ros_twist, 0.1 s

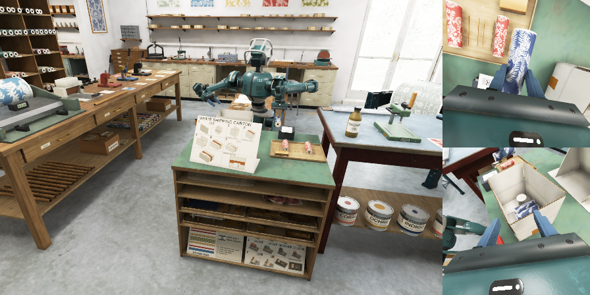R 513 -127 239, 0 87 -50, 100 0 -1, 70. L 477 367 192, 21 9 -97, 32 -95 -2, 40. Base. Camera 2136 871 786, -78 -45 -44, -51 86 1

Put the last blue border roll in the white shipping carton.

right_twist: {linear: {x: 0.000, y: 0.000, z: 0.000}, angular: {x: 0.00, y: 0.00, z: 0.00}}
right_gripper: {position: 0.070}
left_twist: {linear: {x: 0.033, y: -0.216, z: 0.078}, angular: {x: -0.16, y: -0.12, z: 0.00}}
left_gripper: {position: 0.032}
cmd_vel: {linear: {x: 0.000, y: 0.000}, angular: {z: 0.00}}
